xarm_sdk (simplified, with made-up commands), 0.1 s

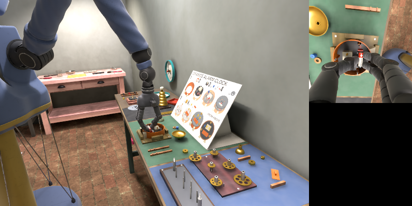R 98 -824 856, -2 3 -100, -57 82 3, 8, tips 0 -15 176, 15 15 178, -15 15 178. Base. Camera -760 -1134 1281, 90 29 -32, 29 -96 -6
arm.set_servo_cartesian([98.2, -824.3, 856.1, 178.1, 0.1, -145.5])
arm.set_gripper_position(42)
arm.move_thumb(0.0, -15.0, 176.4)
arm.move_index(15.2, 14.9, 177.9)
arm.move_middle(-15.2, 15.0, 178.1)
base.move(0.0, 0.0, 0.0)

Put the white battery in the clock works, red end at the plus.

arm.set_servo_cartesian([97.4, -824.7, 853.7, 178.0, 0.1, -145.5])
arm.set_gripper_position(0)
arm.move_thumb(0.0, -6.5, 173.3)
arm.move_index(15.2, 7.4, 175.3)
arm.move_middle(-15.2, 7.0, 175.1)
